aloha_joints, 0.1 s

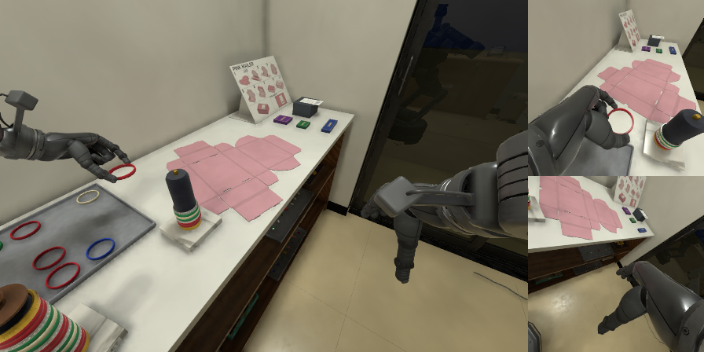R joints 98 55 -53 139 78 -108 75, 392 -194 977, 0 0 -100, 100 0 0, 96, tips 15 -12 123, 21 106 124, 4 106 125, -13 107 122, -28 104 102. L joints 93 68 -65 85 102 -61 31, 598 345 973, 4 -59 -80, -100 -8 1, 38, tips 16 -9 125, 16 -80 126, 6 -44 68, -10 -41 61, -21 -40 55. Torso joints 171. Base. Camera 178 1 1265, 80 0 -60, 0 -100 0
[1.622, 1.189, -1.128, 1.478, 1.776, -1.060, 0.533, 0.39, 0.016, -0.009, 0.125, 0.016, -0.080, 0.126, 0.006, -0.044, 0.068, -0.010, -0.041, 0.061, -0.021, -0.040, 0.055, 1.716, 0.964, -0.929, 2.420, 1.362, -1.880, 1.301, 1.00, 0.015, -0.012, 0.123, 0.021, 0.106, 0.124, 0.004, 0.106, 0.125, -0.013, 0.107, 0.122, -0.028, 0.104, 0.102, 0.171, 0.000, 0.000, 0.000]

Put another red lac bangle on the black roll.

[1.691, 1.143, -1.158, 1.531, 1.820, -1.092, 0.555, 0.24, 0.016, -0.013, 0.125, 0.016, -0.077, 0.125, 0.006, -0.044, 0.068, -0.010, -0.041, 0.061, -0.021, -0.039, 0.055, 1.717, 0.964, -0.928, 2.420, 1.362, -1.880, 1.302, 1.00, 0.015, -0.012, 0.123, 0.021, 0.106, 0.124, 0.004, 0.106, 0.125, -0.013, 0.107, 0.122, -0.028, 0.104, 0.102, 0.171, 0.000, 0.000, 0.000]
